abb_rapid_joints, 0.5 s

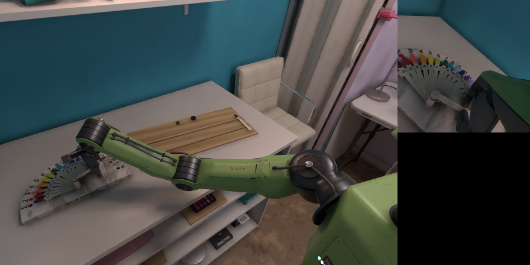R joints 55 36 66 -101 38, 599 -522 56, -5 7 -100, 44 -89 -9, 0, tips 17 35 107, 19 54 108, 7 43 70, -10 40 63. Torso joints 555. Base. Camera 443 68 659, -26 -72 -64, -95 30 4
MoveAbsJ [54.9,35.6,66.3,-100.6,37.7], vmax, fine, tool0;
g_MoveTo 0.0;
Set_thumb [17.4,34.7,106.7];
Set_index [18.8,54.3,107.6];
Set_middle [6.8,43.2,70.2];
Set_ring [-9.8,40.4,62.9];
Set_torso [555.4];
Set_base [0.0,0.0,0.0];

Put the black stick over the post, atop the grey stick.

g_MoveTo 6.1;
Set_thumb [17.5,31.3,106.8];
Set_index [17.8,61.9,107.6];
Set_middle [6.8,43.2,73.2];
Set_ring [-9.8,40.4,64.9];
Set_base [-0.2,0.0,0.0];
